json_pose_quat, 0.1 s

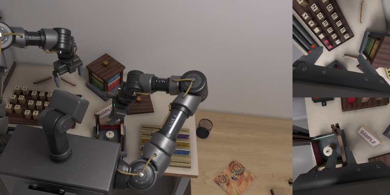R 425 -78 105, -8 32 -94, 97 24 0, 28. L 541 150 200, 0 0 -100, 78 -62 0, 110. Base. Camera -410 -260 1266, 65 3 -76, 15 -98 10
{"right": {"position": [0.425, -0.078, 0.105], "rotation": [0.132, -0.608, -0.776, -0.104], "gripper": 0.028}, "left": {"position": [0.541, 0.150, 0.200], "rotation": [0.001, 0.901, 0.433, -0.002], "gripper": 0.110}, "base": [0.000, 0.000, 0.000]}

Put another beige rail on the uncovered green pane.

{"right": {"position": [0.416, -0.096, 0.150], "rotation": [0.098, -0.612, -0.781, -0.077]}, "left": {"position": [0.540, 0.150, 0.201]}}
